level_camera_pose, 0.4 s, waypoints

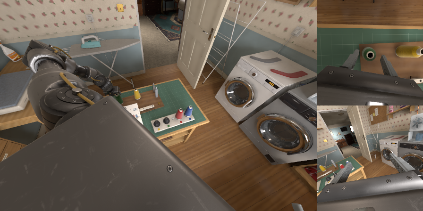R 482 445 -82, 26 7 96, 97 0 -26, 110. L -367 680 614, -4 91 42, 99 0 10, 63. Base. Head 43 54. Camera 1613, 0 81 59, 100 0 0
R621611229526507596597500474110 L408670403496591542599500510063 B500500500 E500500

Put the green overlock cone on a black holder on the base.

R621611230 L409679403495591542599501511063 E499500
